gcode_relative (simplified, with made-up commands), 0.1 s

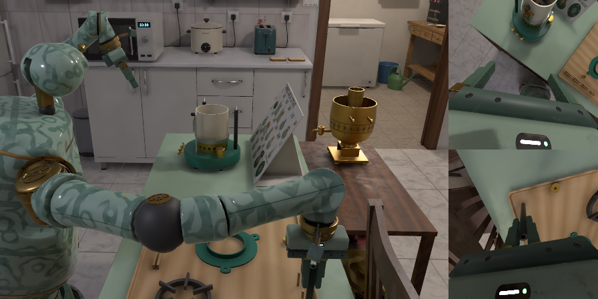R 583 -536 130, 0 0 -100, -91 42 0, 14. L 415 342 346, 42 0 -91, -1 -100 0, 110. Base. Camera 165 -1061 705, 36 84 -41, 92 -39 1

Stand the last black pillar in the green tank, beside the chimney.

T1 G91 G1 X-0.3 Y0.5 Z6.0 A0.0 B0.0 C0.0 S0.4
